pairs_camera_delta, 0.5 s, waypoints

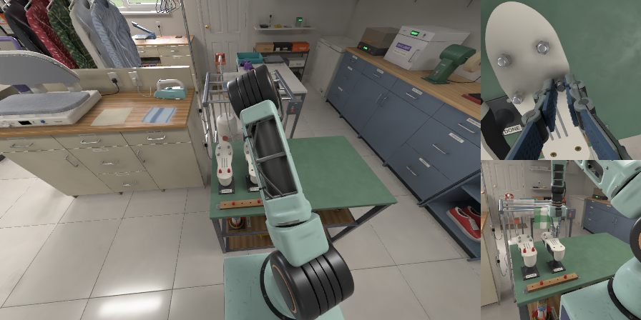R 102 -58 872, 0 67 74, 100 -2 2, 13. Base. Camera 783, 0 -67 -74

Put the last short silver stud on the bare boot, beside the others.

rotation rx=-0.1 ry=-0.2 rz=-0.2 grip=+10 | base forward=+0 left=+0 turn_left=+0.0
